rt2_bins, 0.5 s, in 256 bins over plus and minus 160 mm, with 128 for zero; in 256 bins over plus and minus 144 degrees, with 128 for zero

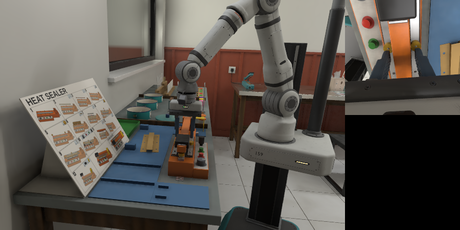R 381 -285 896, 0 0 -100, 35 -94 1, 42. Base. Camera 1154 50 1201, -86 -43 -27, -45 89 3

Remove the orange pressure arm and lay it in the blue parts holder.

0 128 128 127 128 128 128 250 128 128 128
